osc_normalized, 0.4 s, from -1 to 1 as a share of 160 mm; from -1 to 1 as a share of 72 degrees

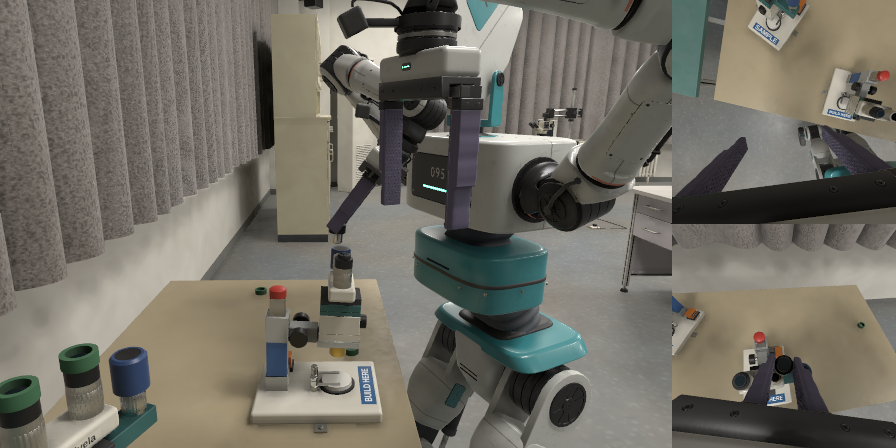R 361 -9 1078, 47 -35 -81, -60 -80 -1, 30. L 400 331 1178, 0 0 -100, 0 -100 0, 128. Base. Camera 694 785 1284, -37 -90 -24, -92 38 0

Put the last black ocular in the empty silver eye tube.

[-0.028, 0.086, -0.067, 0.003, 0.000, 0.004, 0.69, 0.000, 0.000, 0.000, 0.000, 0.000, 0.000, -1.00, 0.000, 0.000, 0.000]
